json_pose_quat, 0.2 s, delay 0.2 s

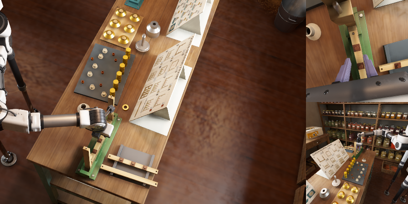R 750 -126 881, 0 17 -99, 100 -1 -1, 33. Base. Camera 1015 -739 2404, -6 49 -87, 94 32 12
{"arm": {"position": [0.750, -0.126, 0.881], "rotation": [0.062, -0.709, -0.700, -0.059], "gripper": 0.033}, "base": [0.000, 0.000, 0.000]}

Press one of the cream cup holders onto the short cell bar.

{"arm": {"position": [0.683, -0.124, 0.902], "rotation": [0.061, -0.712, -0.697, -0.060]}}
